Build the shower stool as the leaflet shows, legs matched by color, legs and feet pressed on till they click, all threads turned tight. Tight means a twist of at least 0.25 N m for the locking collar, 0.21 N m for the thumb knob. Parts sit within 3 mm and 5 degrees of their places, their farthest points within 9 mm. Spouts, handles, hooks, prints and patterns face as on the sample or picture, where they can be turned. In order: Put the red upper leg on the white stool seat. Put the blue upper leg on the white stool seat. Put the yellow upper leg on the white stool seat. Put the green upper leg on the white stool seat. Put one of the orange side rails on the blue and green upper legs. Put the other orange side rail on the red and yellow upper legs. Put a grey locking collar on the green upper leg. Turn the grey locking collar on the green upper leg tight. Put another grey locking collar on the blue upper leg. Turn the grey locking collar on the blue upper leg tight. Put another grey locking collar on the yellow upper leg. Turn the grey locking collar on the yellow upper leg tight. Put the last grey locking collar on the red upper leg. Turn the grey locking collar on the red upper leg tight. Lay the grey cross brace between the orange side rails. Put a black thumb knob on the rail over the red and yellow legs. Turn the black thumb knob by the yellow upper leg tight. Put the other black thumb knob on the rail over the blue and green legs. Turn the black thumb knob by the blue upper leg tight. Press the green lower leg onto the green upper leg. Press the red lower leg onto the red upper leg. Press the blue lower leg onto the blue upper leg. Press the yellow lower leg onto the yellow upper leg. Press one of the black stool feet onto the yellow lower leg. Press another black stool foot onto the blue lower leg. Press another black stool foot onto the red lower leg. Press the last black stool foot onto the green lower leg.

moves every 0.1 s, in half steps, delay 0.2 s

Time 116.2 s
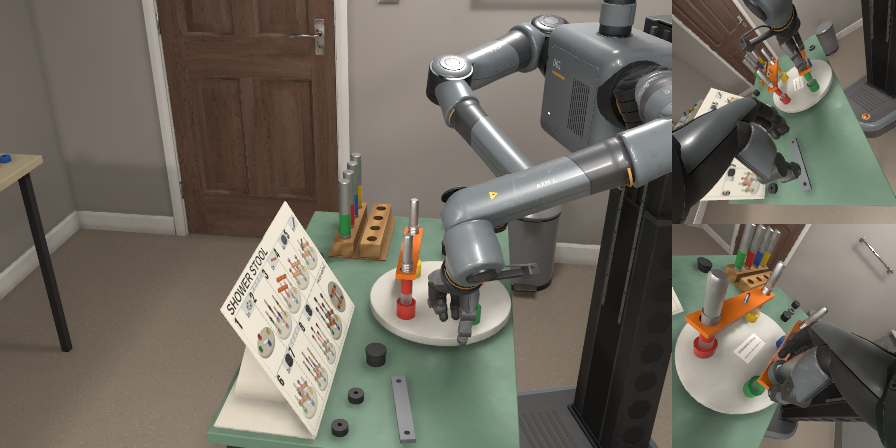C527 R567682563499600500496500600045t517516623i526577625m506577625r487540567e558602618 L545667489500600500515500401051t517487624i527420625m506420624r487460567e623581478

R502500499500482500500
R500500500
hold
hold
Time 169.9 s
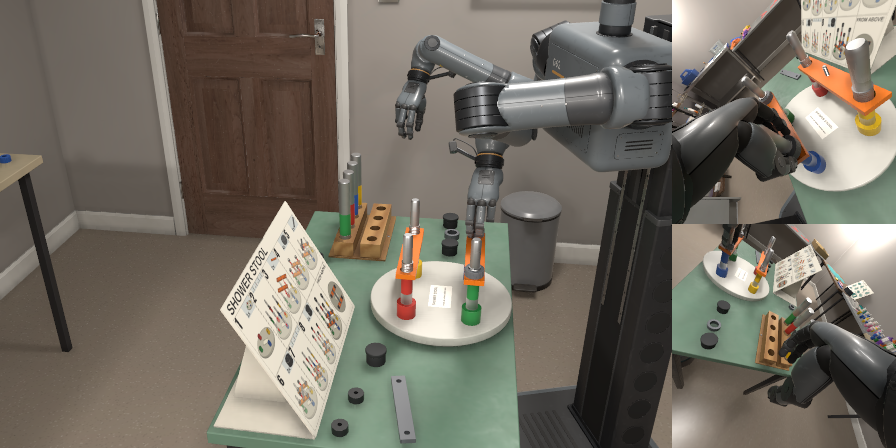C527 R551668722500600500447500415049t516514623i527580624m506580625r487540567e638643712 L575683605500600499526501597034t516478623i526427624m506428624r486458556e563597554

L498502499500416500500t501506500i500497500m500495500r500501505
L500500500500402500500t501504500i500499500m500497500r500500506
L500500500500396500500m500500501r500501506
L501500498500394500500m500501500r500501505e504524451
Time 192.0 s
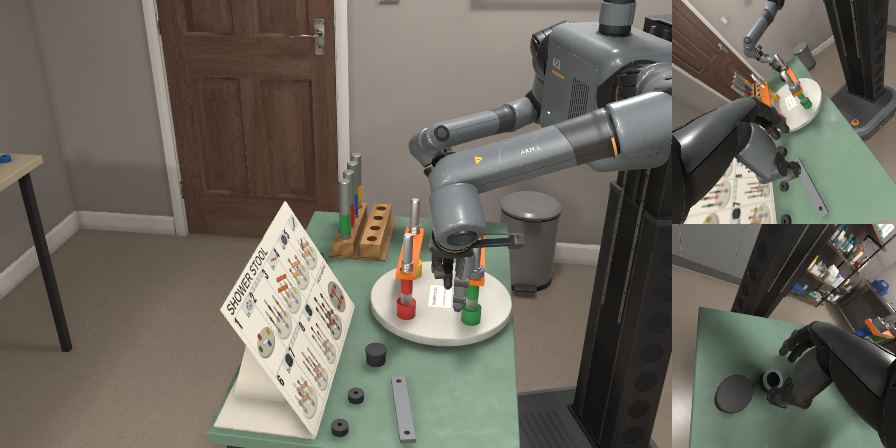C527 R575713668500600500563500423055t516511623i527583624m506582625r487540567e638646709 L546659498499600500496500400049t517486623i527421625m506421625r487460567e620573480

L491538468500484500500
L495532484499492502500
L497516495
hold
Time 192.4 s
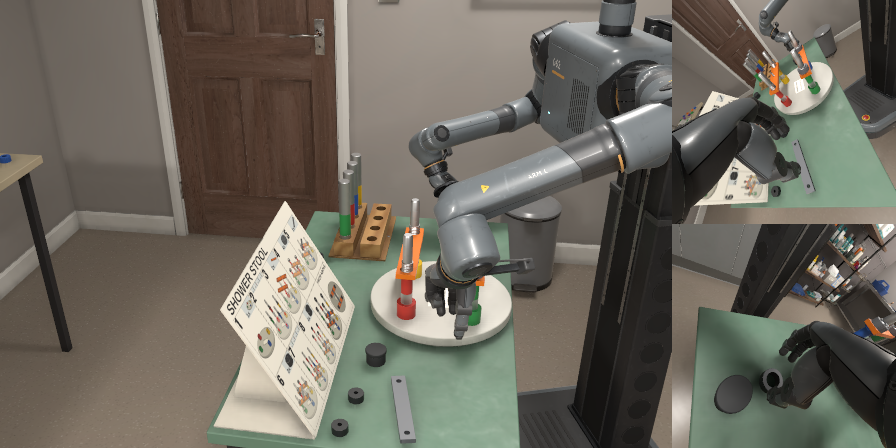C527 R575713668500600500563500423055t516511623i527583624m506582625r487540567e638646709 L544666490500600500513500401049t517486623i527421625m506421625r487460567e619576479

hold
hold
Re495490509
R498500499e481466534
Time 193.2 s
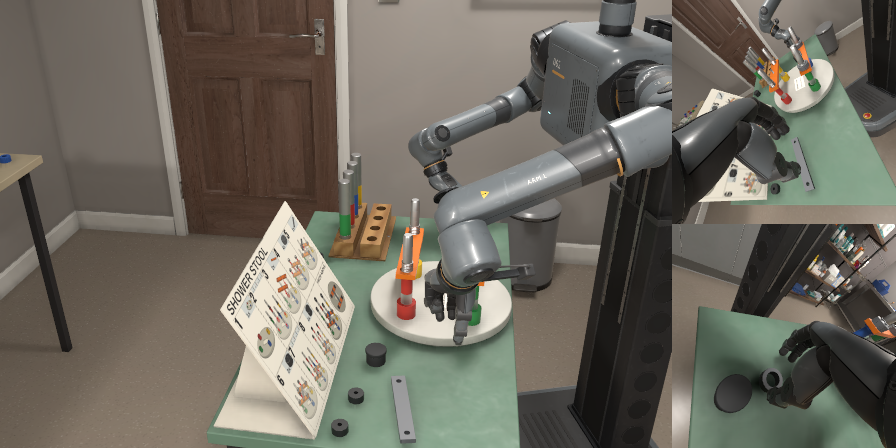C527 R575713668500600501563500423055t516511623i527583624m506582625r487540567e634639716 L544667489499600500514500401049t517486623i527421625m506421625r487460567e618576479

Re450432535
Re450436527
Re450438520
Re450446512
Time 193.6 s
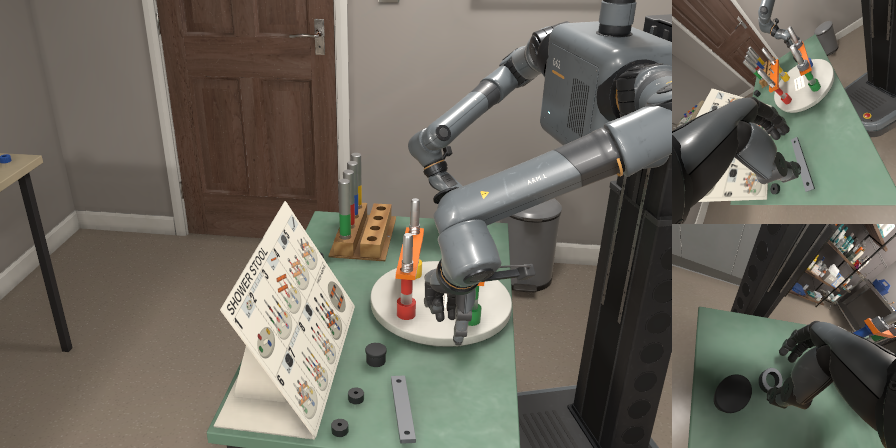C527 R575713668500600501563500423055t516511623i527583624m506582625r487540567e623624725 L544667489499600500514500401049t517486623i527421625m506421625r487460567e618576479

R498500499e453448509
R498500499498500501500e457454504
Re474468503
R500498500500500500500
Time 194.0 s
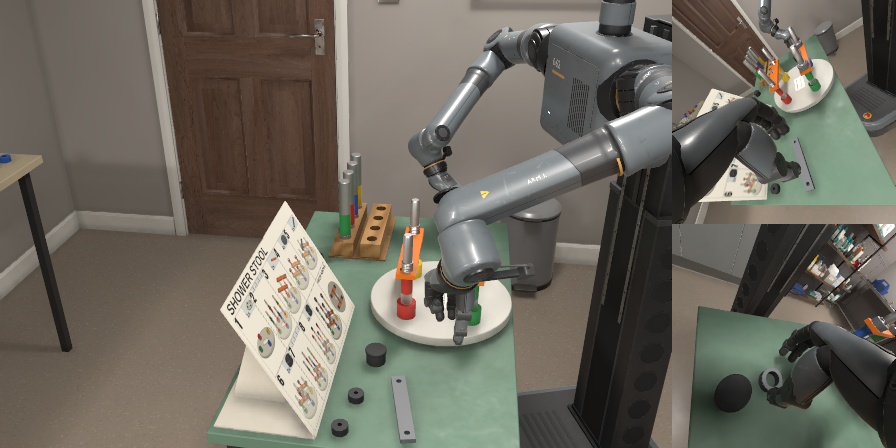C527 R575713668500600500563500422055t516511623i527583624m506582625r487540567e612612728 L544667489499600500514500401049t517486623i527421625m506421625r487460567e618576479

hold
R502500501
hold
R499504502
R497514503
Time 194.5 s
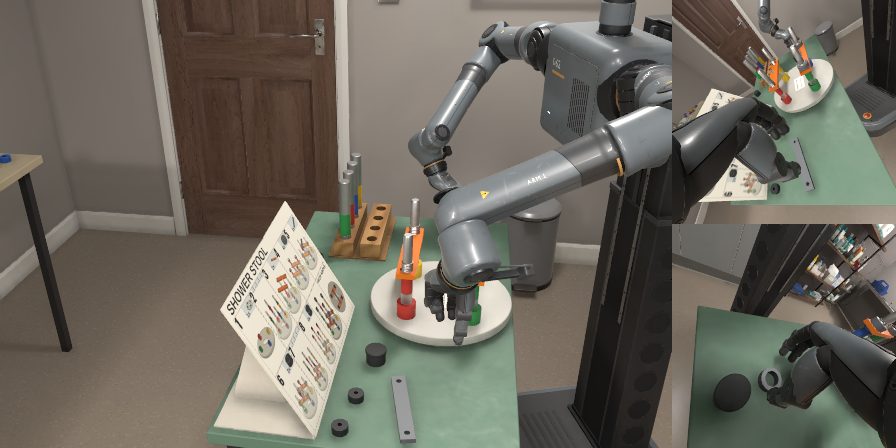C527 R575712668500600500563500422055t516511623i527583624m506582625r487540567e609608728 L544667489499600500514500401049t517486623i527421625m506421625r487460567e618576479

R494526505
R497528503
R499526502
R500524500
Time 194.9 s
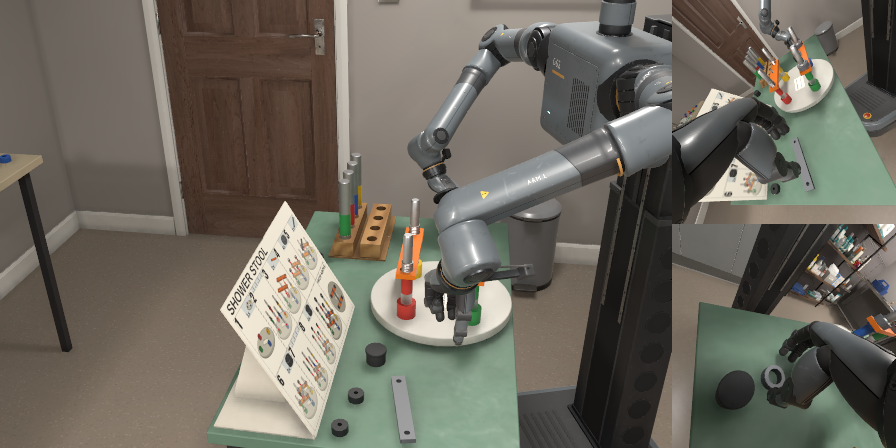C527 R574716669500600500563500422055t516511623i527583624m506582625r487540567e609611728 L544667489499600500514500401049t517486623i527421625m506421625r487460567e618576479

R500518500
hold
R500502500
hold
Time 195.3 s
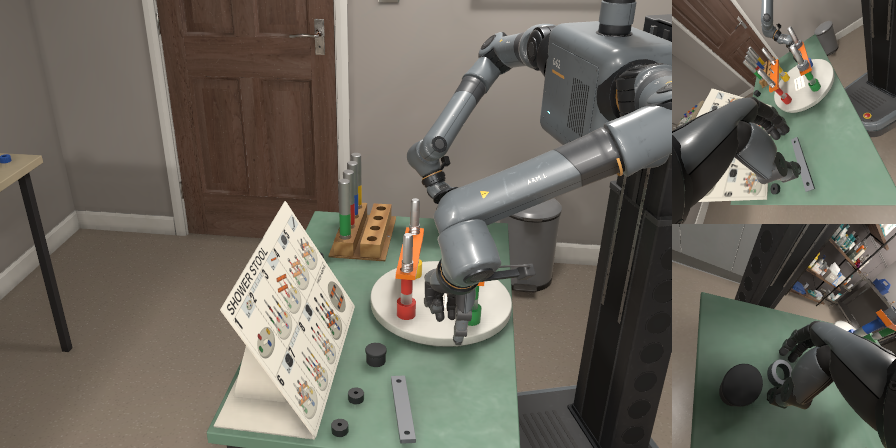C527 R574721669500600500563500422055t516511623i527583624m506582625r487540567e609615726 L544667489499600500514500401049t517486623i527421625m506421625r487460567e618576479

hold
Rt500504500i500496500m500496500
Rt500510500i499491500m500491500
Rt500513500i499488500m500488500
Rt500511500i499489500m500488500
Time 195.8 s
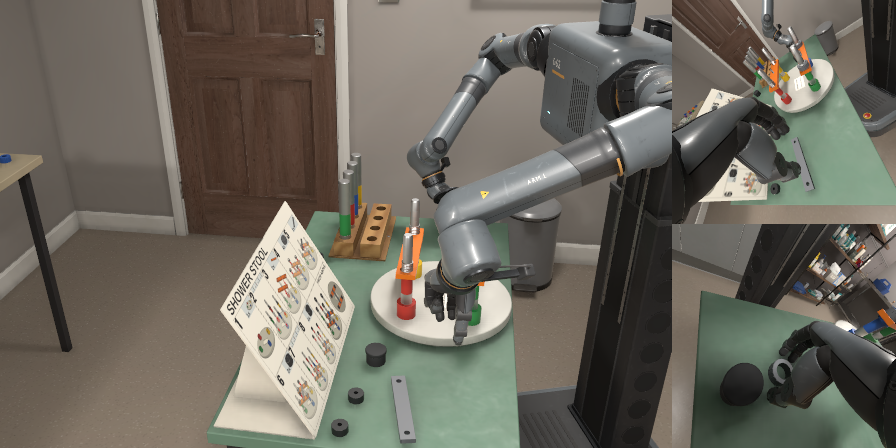C527 R574721669500600500563500423051t516513623i527580624m506580625r487540567e609616726 L544667489499600500514500401049t517486623i527421625m506421625r487460567e618576479

Rt501503499i500498500m500497499
Rt502520495i499493498m500491496r500500498
Rt504536487i499485496m500484493r500500497
Rt505541483i498480494m500480492r500500497
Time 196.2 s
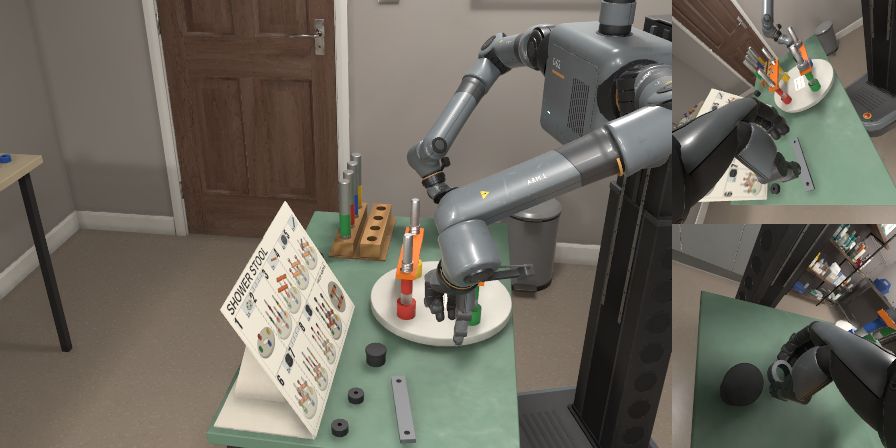C527 R574721669500600500563500423034t517521623i526571624m506571625r487540566e609616726 L544667489499600500514500401049t517486623i527421625m506421625r487460567e618576479

R500494500r500500497
R500474500t506541482i498477493m500477491r500500497
R497450497t506540482r500500497
R490428484500498500500t505537484i498479494m500479492r500500497
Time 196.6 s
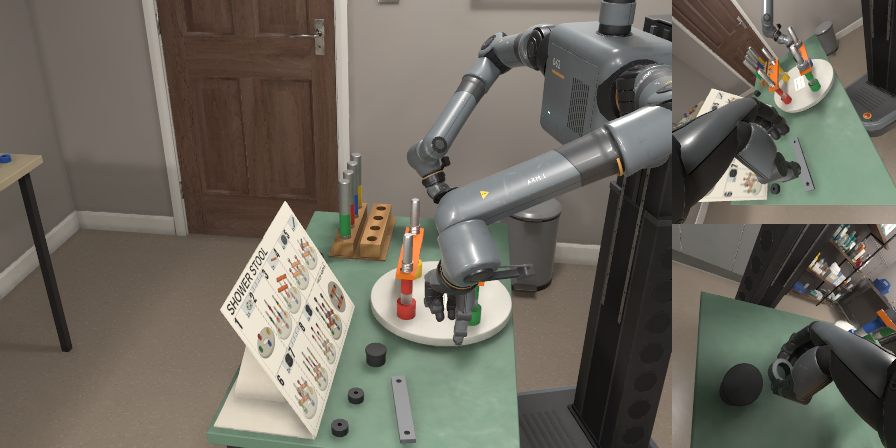C527 R574720669500600500563500422030t516525623i526571624m506571624r487540562e609615727 L544667489499600500514500401049t517486623i527421625m506421625r487460567e618576479

R481416467500494500500t505535487i498481495m500481493r500500497
R470416449498488499500t504532489i499483496m500483494
R462420438498482499500t504529490i499484496m500484494r500501498 L500500500
R460426433501480498500t504527491i499485496m500485495
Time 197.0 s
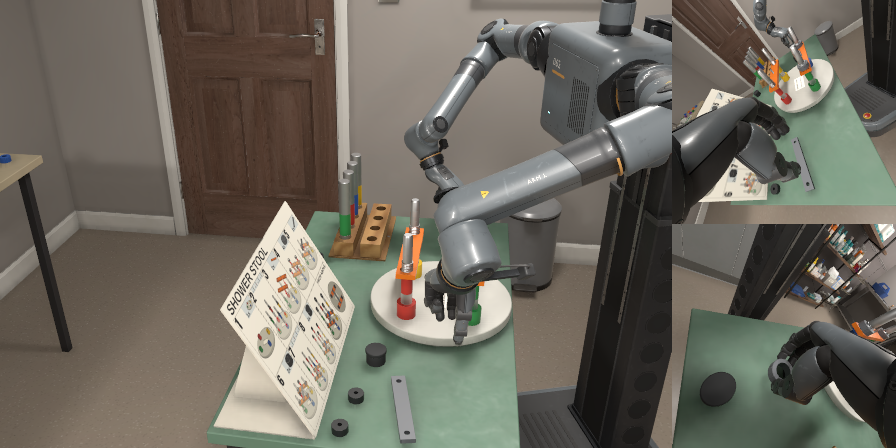C527 R571704664500600500566500425030t516525623i526571624m506571624r487540559e608606728 L544667489499600500514500401049t517486623i527421625m506421625r487460567e618576479

R458428431501480498500t503525492i499486496m500486495r500501499
R457428428500478500500t503524493i499487497r500502499
R459430429500478500500t503523493m500487496
R460430427500480500500i499488497
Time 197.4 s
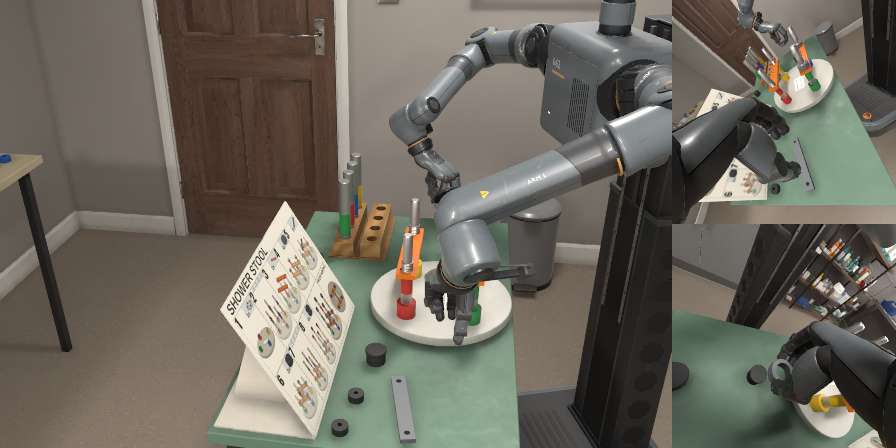C527 R562687650500600500576500436030t516524623i526571625m506571624r487541557e599611725 L544667489499600500514500401049t517486623i527421625m506421625r487460567e619576479

R458432426498480499500
R457432428498478499500t503525492i499487496m500486495
R457432428500480500500t503526492i499486496
R458434426500480500500
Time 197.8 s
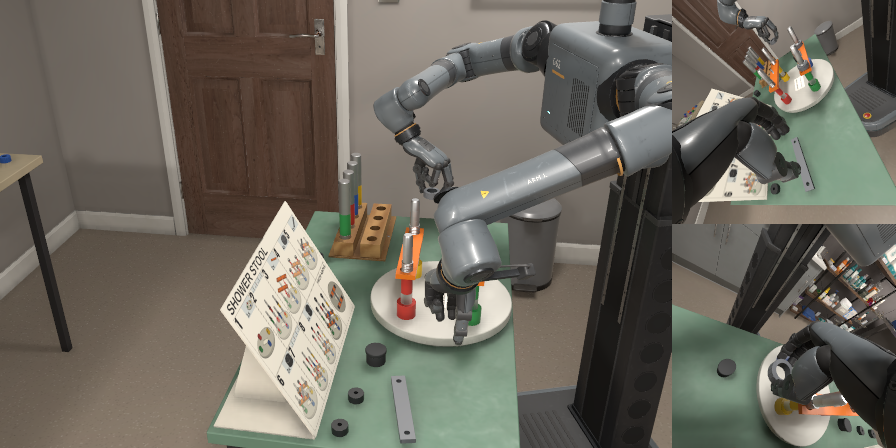C527 R553672634500600500586500449030t516524623i526571625m506571625r486543556e584618716 L544667489499600500514500401049t517486623i527421625m506421625r487460567e619576479

R459440429500482500500t504528491i499485496m500485494
R463454436500486500500
R469470445500492500500
R479498464t504529491m500485495e475496465
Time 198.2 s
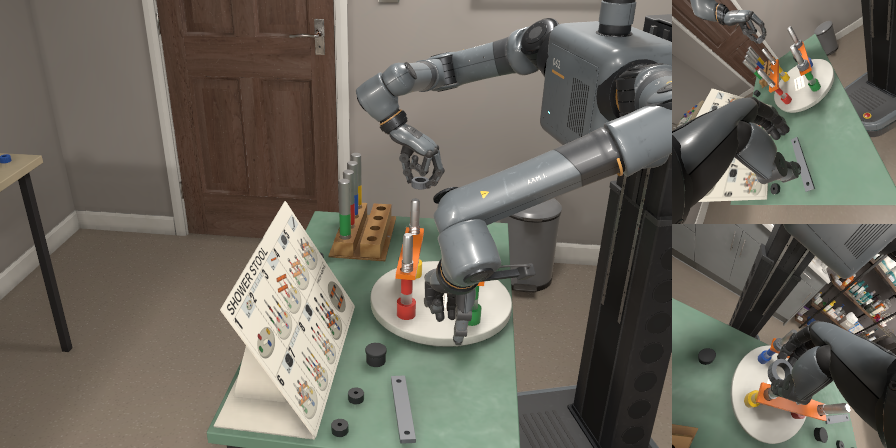C527 R544659618500600500593500462030t516524623i526571624m506571624r486543556e568620700 L544667489499600500514500401049t517486623i527421625m506421625r487460567e619576479

R488520484
R497518495
R500506500
hold
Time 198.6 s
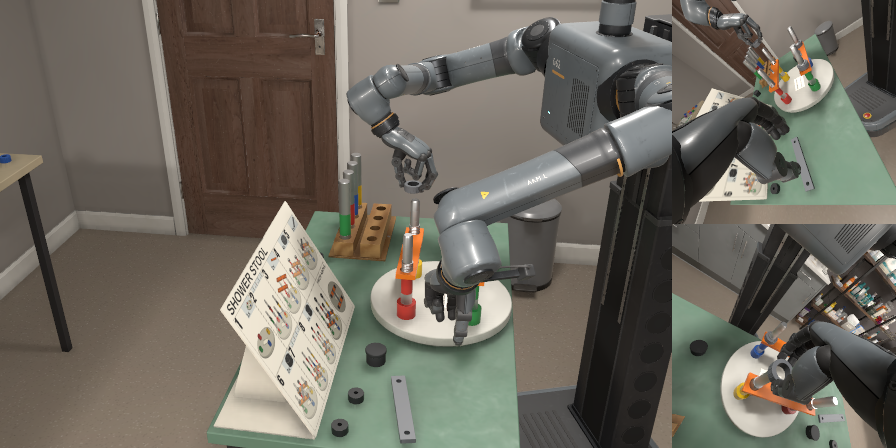C527 R540659611500600501593500464030t516524623i526571624m506571624r486543556e561619691 L544667489499600500514500401049t517486623i527421625m506421625r487460567e619576479

hold
R507510498498500501500
R511522497
R509534499
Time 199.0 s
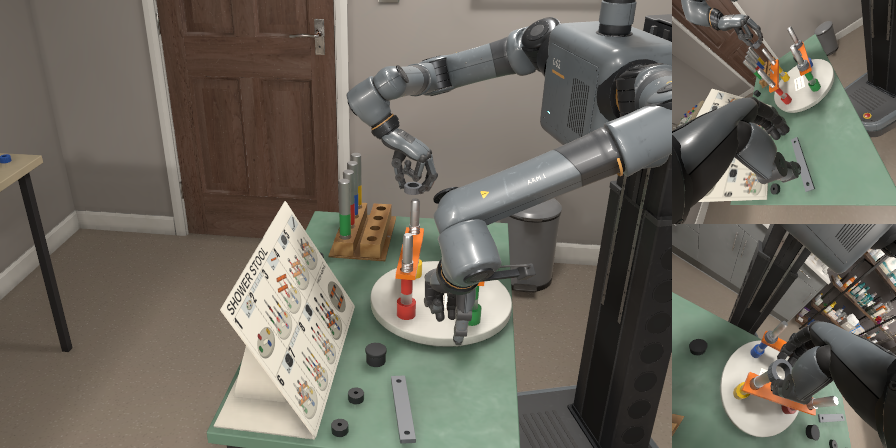C527 R540659611500600500593500464030t516524623i526571624m506571624r486543556e561620691 L544667489499600500514500401049t517486623i527421625m506421625r487460567e618576479

R502542499t504528491
R500546500
R500548500
R500548500
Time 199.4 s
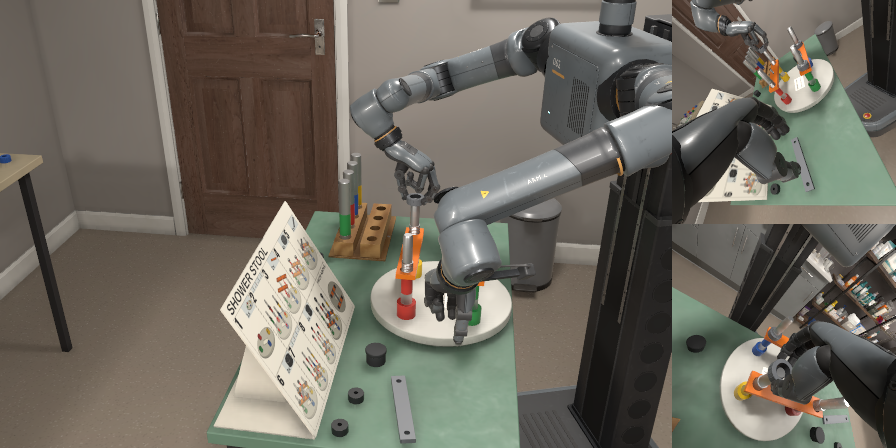C527 R542667611500600499593500464030t516524623i526571624m506571624r486543556e563623691 L544667489499600500514500401049t517486623i527421625m506421625r487460567e618576479

R500546500
R502538499
R500532500
R500524500
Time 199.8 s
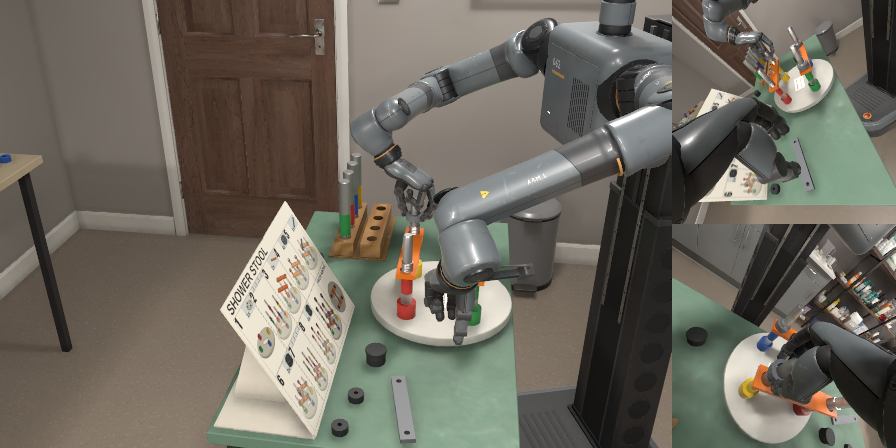C527 R542678611500600499593500464030t516524623i526571624m506570624r486543556e565627691 L544667489499600500514500401049t517486623i527421625m506421625r487460567e618576479

R500518500
R500510500
hold
hold
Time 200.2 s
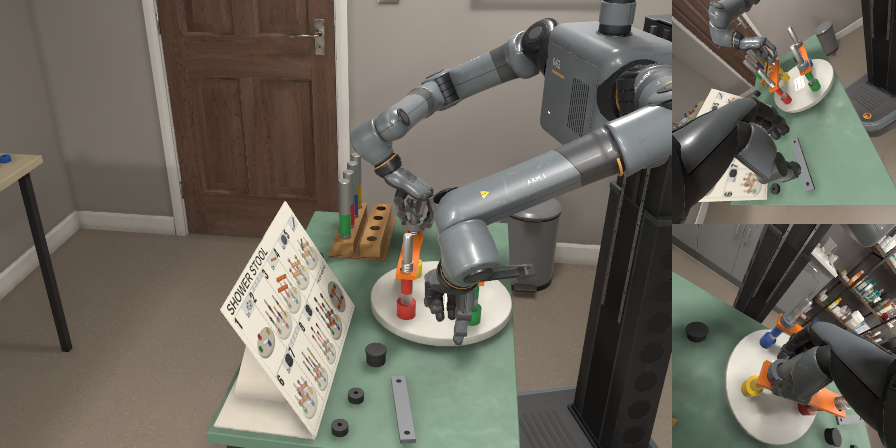C527 R542682611500600499593500464030t516524623i526571624m506570624r486543556e565629690 L544667489499600500514500401049t517486623i527421625m506421625r487460567e618576479

hold
R500504500500516500500
R500502500500546500500
R502502499498572499500
R501502498498590499500
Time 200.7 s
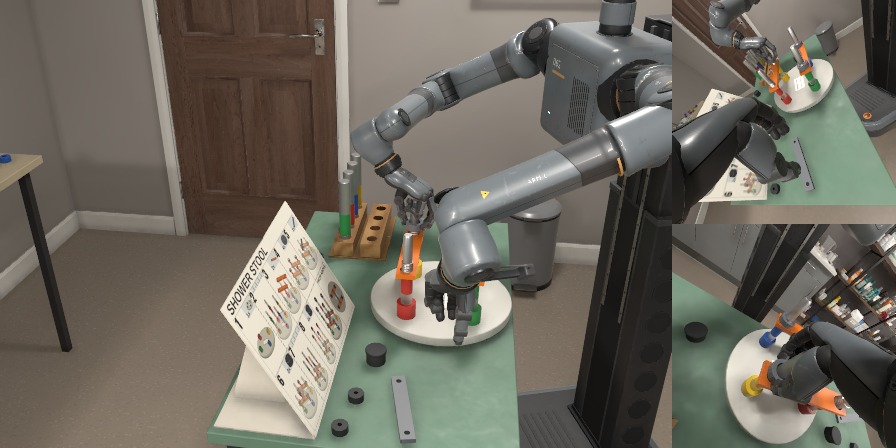C527 R542682611499600499592500460030t516524623i526571624m506570624r486543556e566629691 L544667489499600500514500401049t517486623i527421625m506421625r487460567e618576479

R501500498499598498500
R501502498499600498500
R499502498500602500500
R499500498500602500500
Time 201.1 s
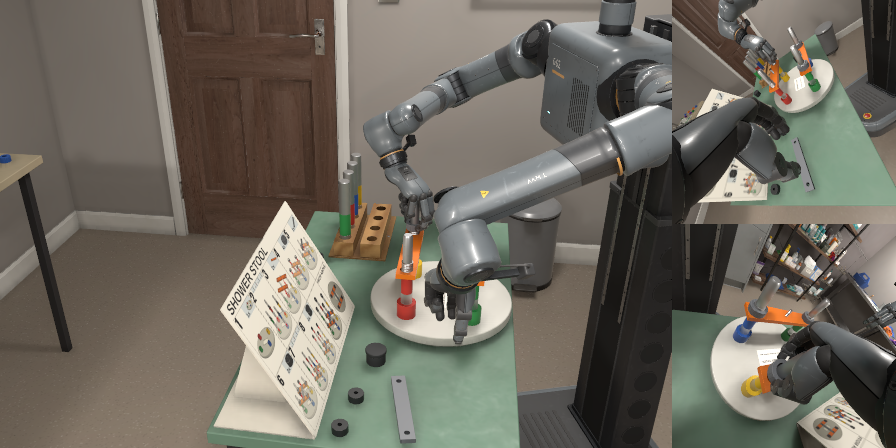C527 R542682611500600499551500414030t516524623i526570624m506570624r486543556e577631703 L544667490499600500514500401049t517486623i527421625m506421625r487460567e618576479

R499502498498600501500
R499502496498600501500
R497502495498602499500
R497502497500602500500
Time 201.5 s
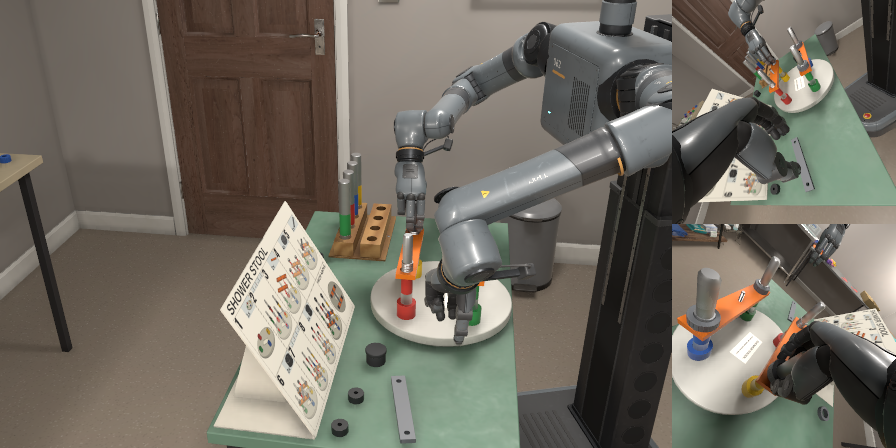C527 R542682610500600500479500402030t517524623i526570624m506570624r486543556e591634711 L544667489499600500514500401049t517486623i527421625m506421625r487460567e618576479

R497502497500602500500t503528491m500487495
R495502496499602502500
R494502498500602500500
R494502498502602501500i499487497m500487496
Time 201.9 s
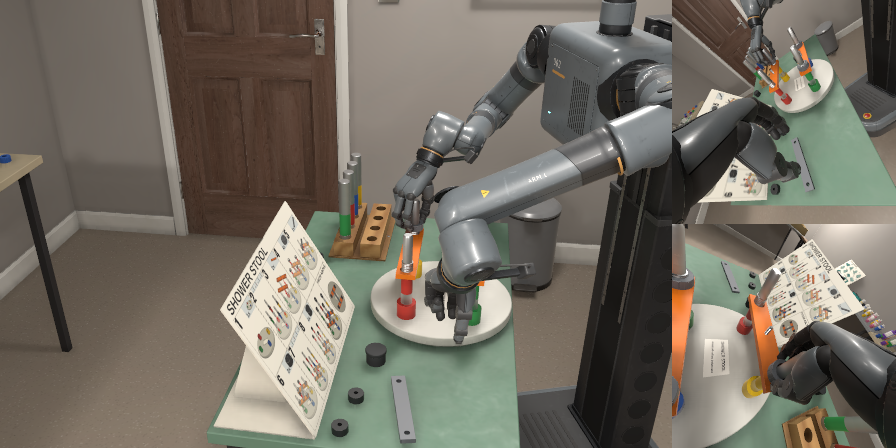C527 R542682610501600499418500443030t516523623i526570624m506570624r486543556e604650702 L544667489499600500514500401049t517486623i527421625m506421625r487460567e618576479

R494502500502602501500
R496502501502592501500
R496502501502580501500
R496500501500552500500t505527492i499488497m500488496
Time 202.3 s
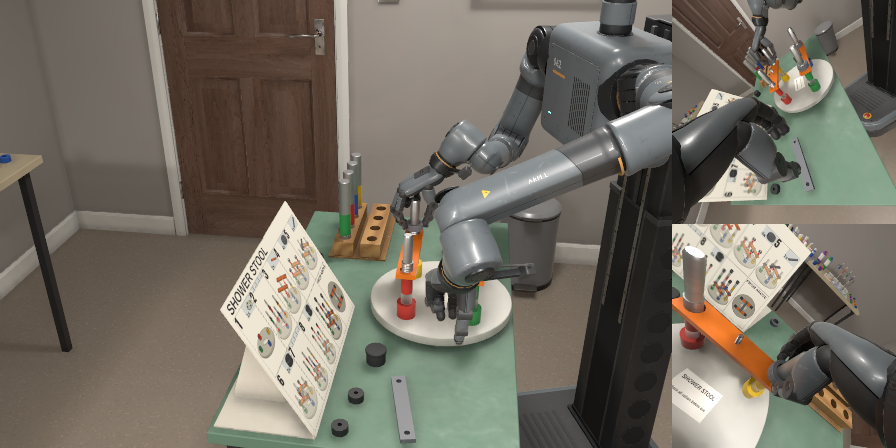C527 R541682610500600498401500515030t515523623i526569624m506570624r486543556e610663681 L544667489499600500514500401049t517486623i527421625m506421625r487460567e619576479

R498500501i499489497
Rt506526493
Rt506525493
R500500500t505522495i499491498m500490497
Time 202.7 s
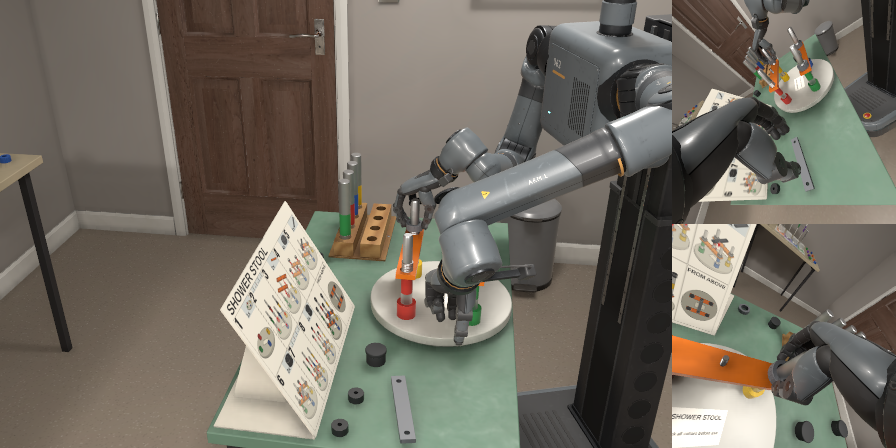C527 R541682610500600498414501551030t514523623i526569624m506570625r486543556e610666668 L544667489499600500514500401049t517486623i527421625m506421625r487460567e619576479

R498500499t501509498i500496499m500496499
Rt499500500i500501500m500501500
R498498499t499499500m500501500
Rt500499500i500502500m500502500
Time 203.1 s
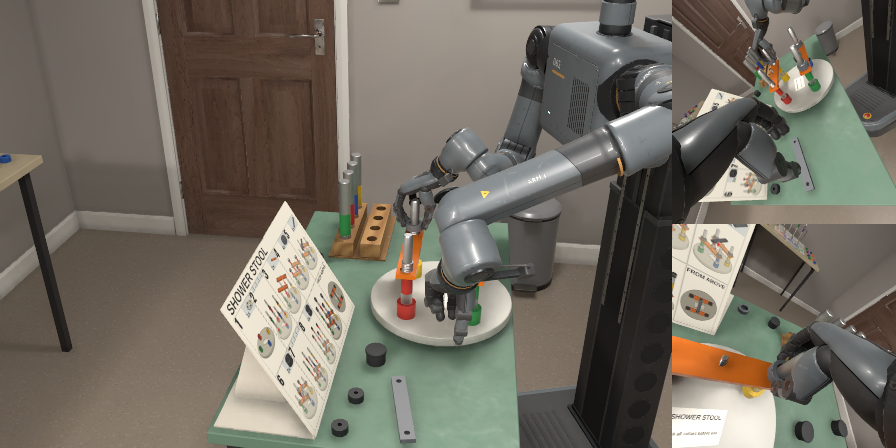C527 R541682610500600498414500551031t516522623i526570624m506570625r486543556e610666668 L544667489499600500514500401049t517486623i527421625m506421625r487460567e619576479

R498498499500478500500t500499500i500502500m500502500
R500498500502448501500t500496500i500504500m500504500
R502500501500422500500t501495499i500505500m500505499r500499505
R502500501500408500500t502497500m500504500r500497506e495466605
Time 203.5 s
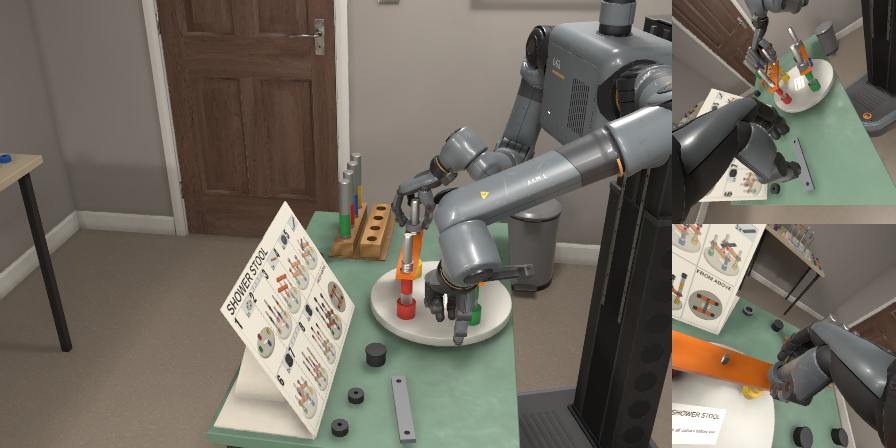C527 R541682609500600499409500540037t515519624i526572624m506573625r486543556e610666669 L544667489499600500514500401049t517486623i527421625m506421625r487460567e618576479

R502500501500402500500t502499500m500502500r500498507
R502500501500400500500t501501500r500499505
R502498501498398499500r500500504
R502496501498400501500t500501500
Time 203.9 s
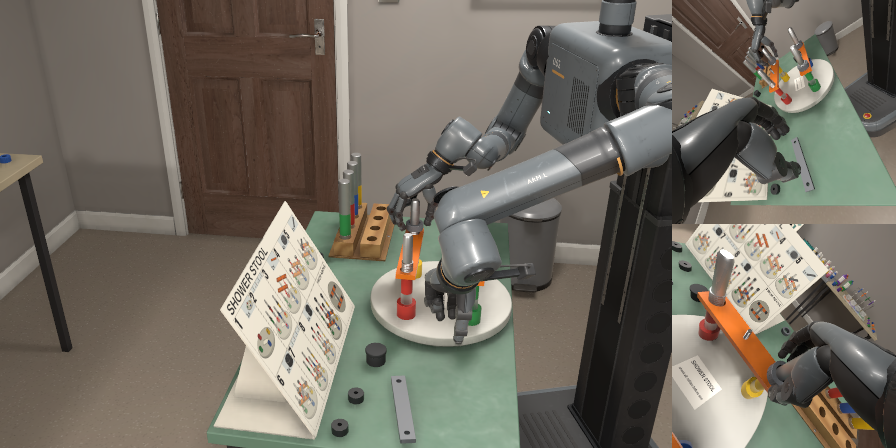C527 R541682609500600500404500473045t517515623i526577624m506577625r487540563e609659689 L544667489499600500514500401049t517486623i527421625m506421625r487460567e618576479

R502496501498400501500
R501498502498400499500
R499498504498400499500
R497498503498400499500
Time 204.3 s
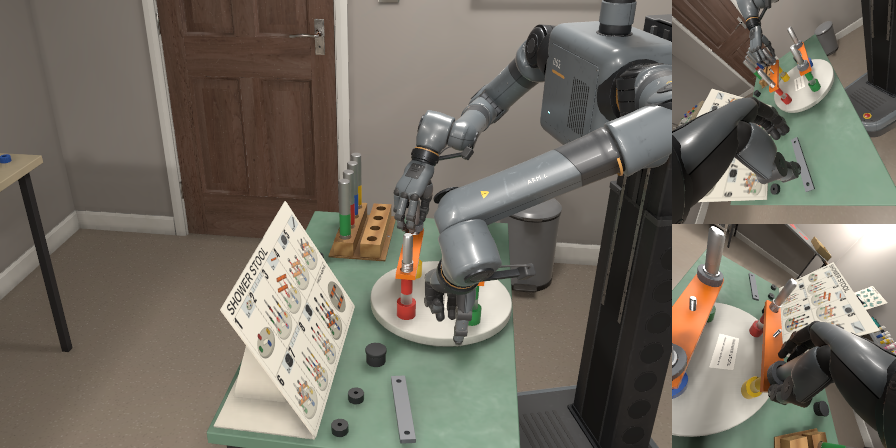C527 R542682609499600500448499414044t517516623i526577624m506577625r487540566e600644707 L544667489499600500514500401049t517486623i527421625m506421625r487460567e618576479

R498498501500402500500e426456484
R499498502500400500500
R502498501499398498500
R500496500501398498500
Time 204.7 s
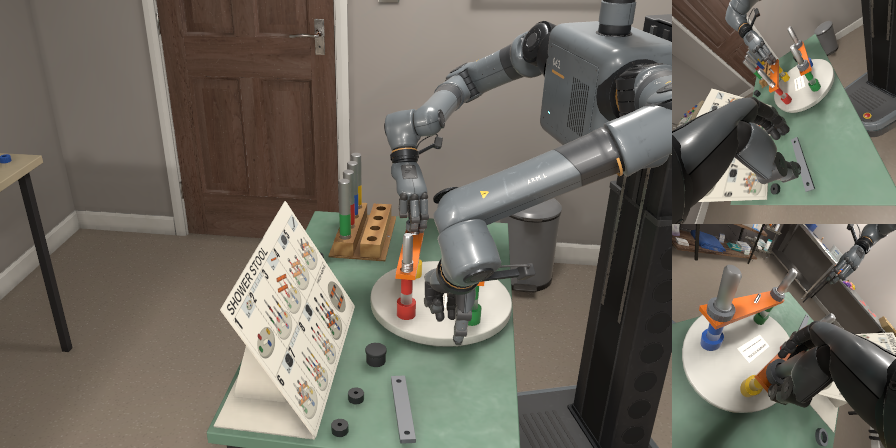C527 R542682610499600500520500402044t517516623i526577624m506577625r487540566e584630709 L544667489499600500514500401049t517486623i527421625m506421625r487460567e619576479

R498496499500398500500
R500498500500400500500
R500498500501408498500
R500498500502422499500
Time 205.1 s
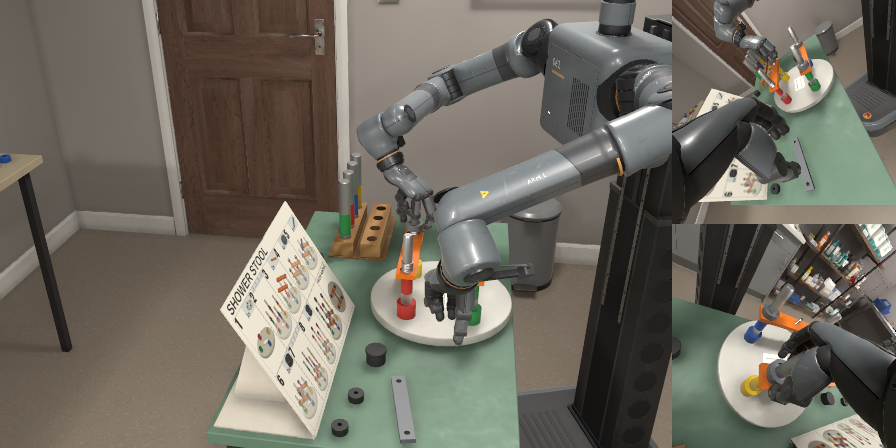C527 R542682611499600498581500442044t517516623i526577624m506577625r487540566e570628698 L544667489499600500514500401049t517486623i527421625m506421625r487460567e619576479

R499498502502452501500
R499500502502480501500
hold
R500498500500500500500
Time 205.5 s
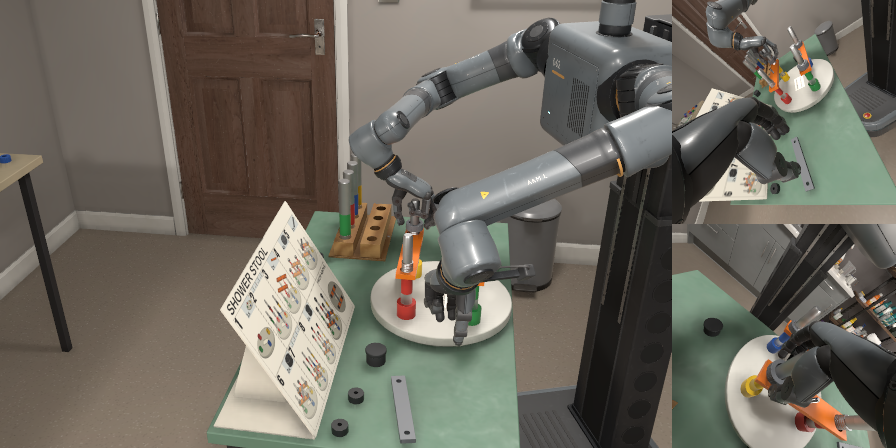C527 R542682611500600499599500485044t517516623i526577624m506577625r487540566e562627686 L544667489499600500514500401049t517486623i527421625m506421625r487460567e619576479

Rt500501500i500499500m500498500
R500500500500506500500t500507500i499493500m500492500
R500504500500510500500t500505500i500495500m500495500
R499504502500514500500t501515498i499493499m500494498r500500499
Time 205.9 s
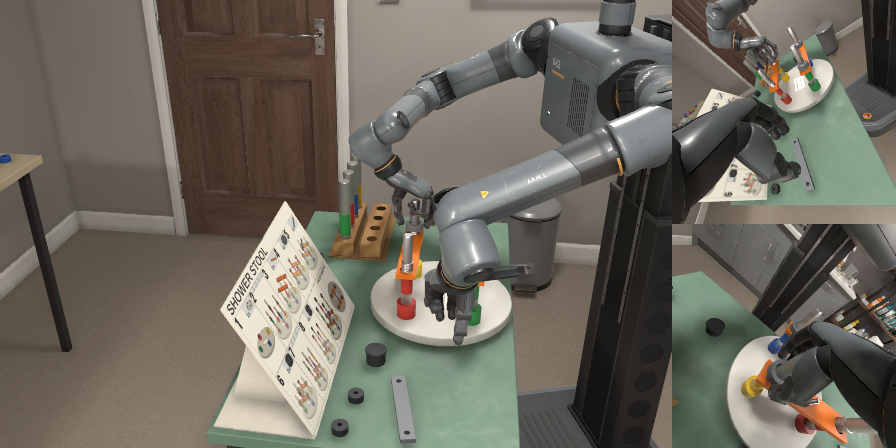C527 R542682611500600499599500486043t517517623i526576625m506576625r487540566e562627686 L544667489499600500514500401049t517486623i527421625m506421625r487460567e619576479

R499502502500522500500t503529491i499487497m500487495r500500497
R499502502500540500500t505541482i498479493m500479491
R502502501500562500500r500500497
R502502499500582500500t505540482i498477493m500477491r500500497
